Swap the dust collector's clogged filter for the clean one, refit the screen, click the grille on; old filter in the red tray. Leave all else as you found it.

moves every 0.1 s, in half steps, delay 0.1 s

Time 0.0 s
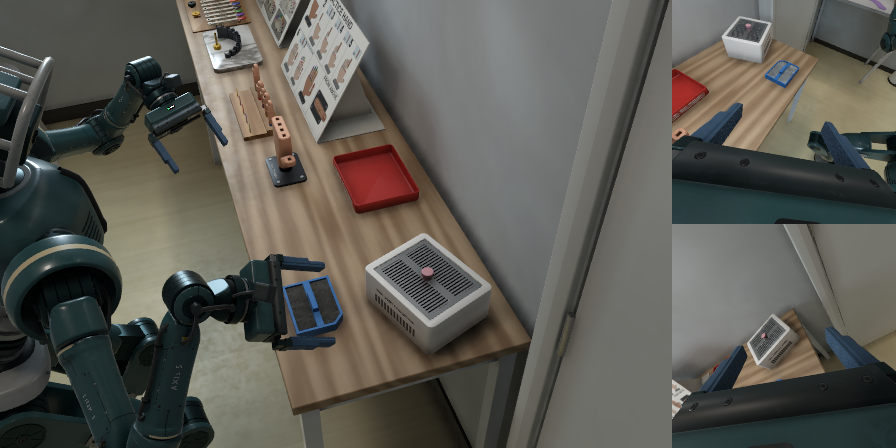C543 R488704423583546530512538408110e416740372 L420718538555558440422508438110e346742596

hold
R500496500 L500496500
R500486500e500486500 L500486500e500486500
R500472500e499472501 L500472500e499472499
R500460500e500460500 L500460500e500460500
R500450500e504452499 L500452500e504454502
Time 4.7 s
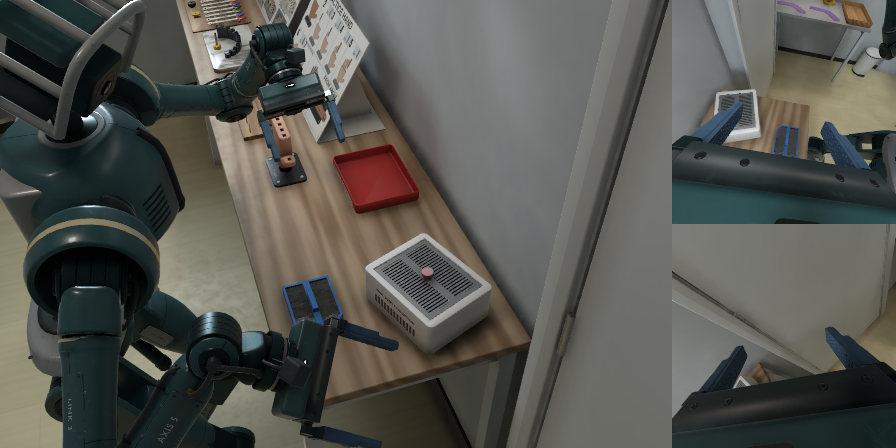C543 R510688371589546498478538410103e412714347 L480685497529558424405508470110e432709578

R537582553496494504500
R535578563495490507489
R531572571492484509500
R528566580489480512488e542472490
R526558587488478516500e560462489
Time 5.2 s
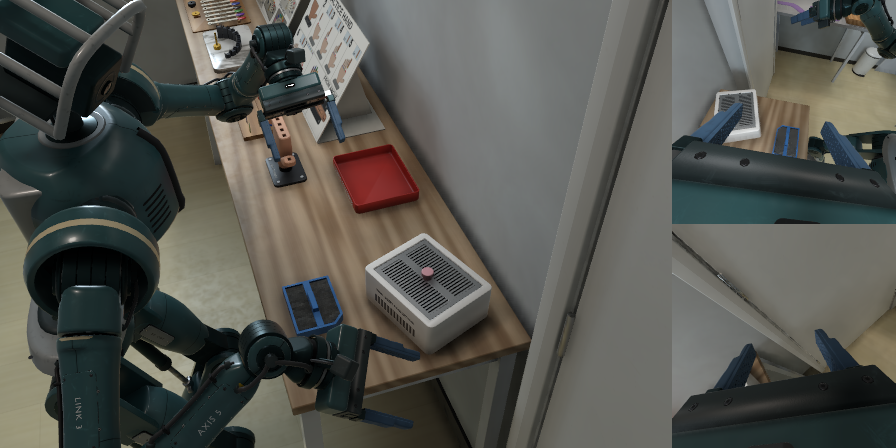C543 R519709390585553505486531406074e417711346 L480685497529558424405508470110e432709578

R523552589486476518488e572470500
R520548592486474518500e579502523
R517542594488474519488e582530544
R515534601486474518500e586538560
R512530604486474518490e585534572
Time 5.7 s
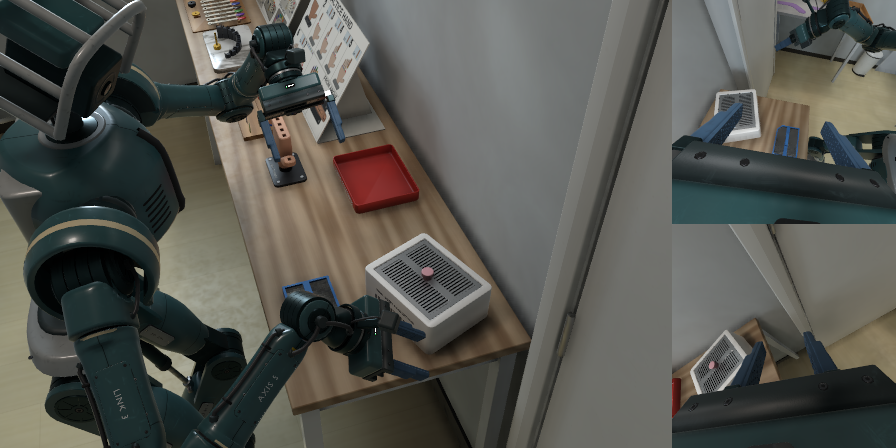C543 R524721412573566514502519402052e434711350 L480685497529558424405508470110e432710578

R512526604486474518500e582528577
R511522603486474518500e577518581
R508518602486474518500e573510582
R508516605485472519500e570502588
R508514600485474519500e563496589
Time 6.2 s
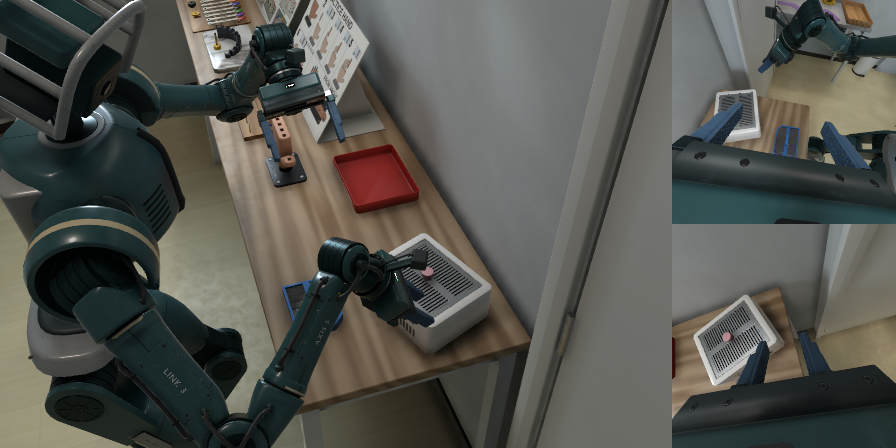C543 R527728444554581521527506404043e460717377 L480685497529558424405508470110e432709578

R509514597486474518500
R510514595488472519500
R512514591488474519500
R514514584489480515500
R515514575492484509500
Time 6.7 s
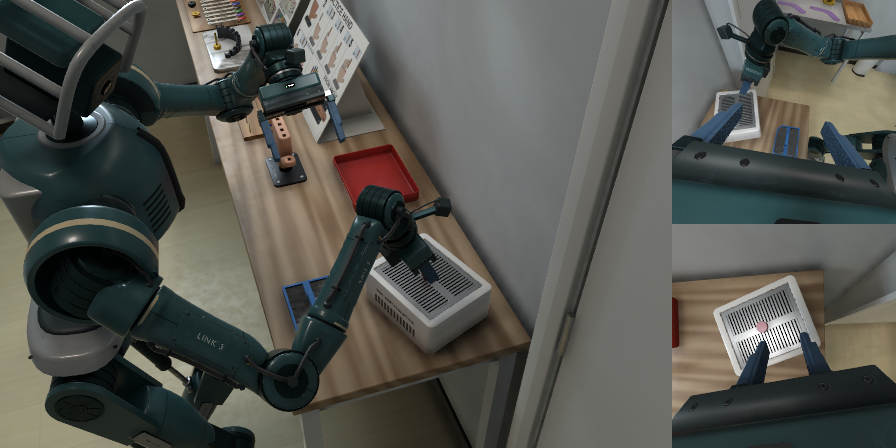C543 R530732467536591520547501412043e472713396 L480685497529558424405508470110e432709578

R515512556496490504500
R512510535
R506504516500500500500
hold
hold
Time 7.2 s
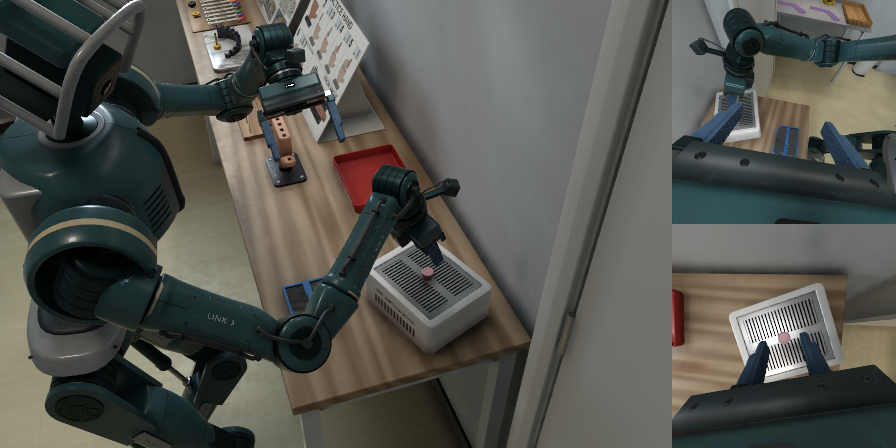C543 R533734478531593519552500415043e476709409 L480685497529558424405508470110e432709578

R501500499
R503502500
R501514504
R501530507
R501542507
R501548504
